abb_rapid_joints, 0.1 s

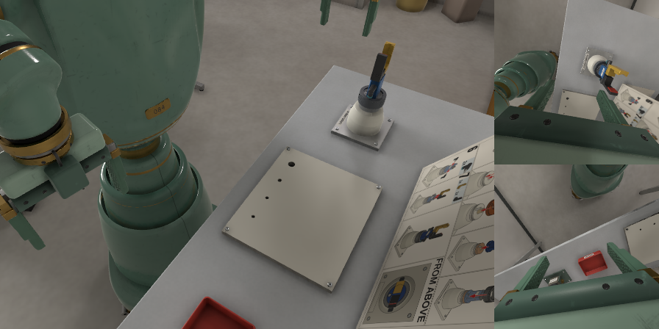R joints 112 64 -101 135 129 -105 103, 347 -250 226, 0 0 -100, 0 100 0, 110. L joints 122 86 -106 133 136 -117 11, 330 359 248, 1 1 -100, 97 23 1, 80. Torso joints 334. Base. Camera 703 -303 635, -47 48 -74, 71 70 0
T_ROB_R: MoveAbsJ [111.5,64.3,-101.4,135.1,128.7,-105.0,103.1], vmax, fine, tool0;
T_ROB_R: g_MoveTo 110.0;
T_ROB_L: MoveAbsJ [122.0,85.6,-106.1,133.5,135.9,-116.9,10.6], vmax, fine, tool0;
T_ROB_L: g_MoveTo 80.1;
Set_torso [333.9];
Set_base [0.0,0.0,0.0];

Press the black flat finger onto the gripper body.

T_ROB_L: MoveAbsJ [122.2,87.5,-105.5,136.8,137.5,-118.3,13.0], vmax, fine, tool0;
